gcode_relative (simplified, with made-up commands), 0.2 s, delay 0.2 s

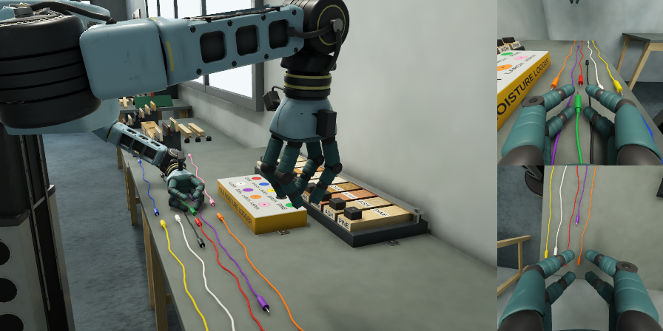R 443 -362 227, -4 8 -100, 91 42 0, 14, tips 19 -15 131, 19 15 131, -19 15 131, -19 -15 131. L 262 156 28, 26 -93 -26, -96 -27 0, 14, tips 19 15 131, 19 -15 131, -19 -15 131, -19 13 130. Base. Camera 323 -903 419, 9 96 -27, 100 -10 -2

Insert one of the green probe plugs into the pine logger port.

T1 G91 G1 X-0.5 Y0.0 Z0.2 A0.0 B0.0 C0.0 S14.1
T2 G91 G1 X2.3 Y1.1 Z-0.4 A0.0 B0.0 C0.0 S14.0
T2 M100 (middle) 0.0 1.1 0.5
T2 M100 (ring) 0.0 -3.6 -1.7
